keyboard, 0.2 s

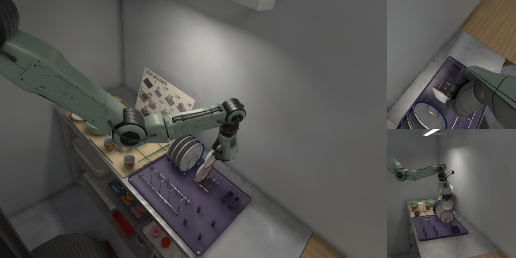R 211 670 705, -36 78 51, 62 61 -50, 0, tips 19 45 148, 31 63 150, 8 64 149, -13 52 68. Base. Camera 1729, 10 63 77, 99 -16 0

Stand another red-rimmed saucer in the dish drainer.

> f14 k1 e1 l1
